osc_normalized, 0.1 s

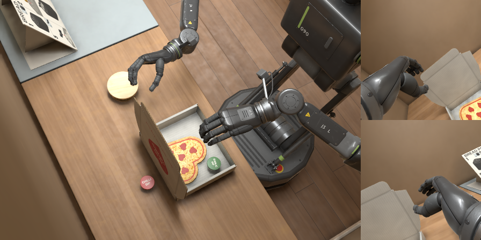R 587 -219 232, 76 58 -28, 65 -66 37, 43, tips 15 19 124, 21 76 125, 4 78 125, -12 78 122, -27 80 109. L 563 70 372, 53 -17 -83, -78 29 -56, 42, tips 15 -19 124, 21 -76 125, 4 -77 125, -12 -78 121, -27 -80 109. Base. Camera 968 343 1464, -30 -29 -91, -80 60 7

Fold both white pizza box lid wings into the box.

[0.000, 0.000, 0.000, 0.000, 0.000, 0.000, 0.12, 0.000, -0.036, 0.001, 0.000, 0.016, 0.005, 0.000, 0.006, 0.000, 0.000, 0.000, 0.000, 0.000, 0.000, 0.000, 0.058, -0.036, -0.037, -0.033, -0.118, 0.046, 0.08, 0.000, 0.000, 0.000, 0.000, 0.000, 0.000, 0.000, 0.000, 0.000, 0.000, 0.000, 0.000, 0.000, 0.000, 0.000, 0.000, 0.000, 0.000]
